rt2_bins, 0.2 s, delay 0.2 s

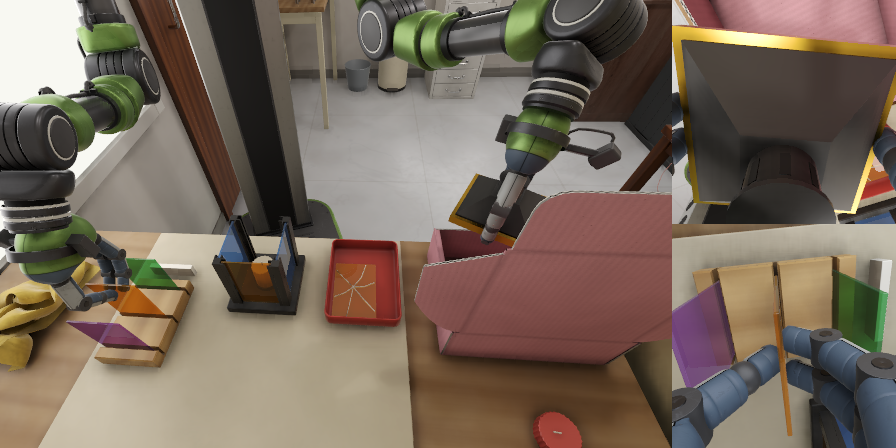R 592 -261 131, -7 3 -100, -94 34 7, 0, tips 0 -8 144, 12 6 146, -12 6 146. L 670 325 201, -1 0 -100, 64 -77 0, 107, tips 0 62 146, 12 -63 147, -12 -63 147. Base. Camera 936 15 547, -66 15 -74, 26 96 -4

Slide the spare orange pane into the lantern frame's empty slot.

0 130 134 160 128 128 128 255 128 128 128 128 128 128 128 128 128 128 128 128 128 128 128 68 128 128 128 128 128 128 128 128 128 128 128 128
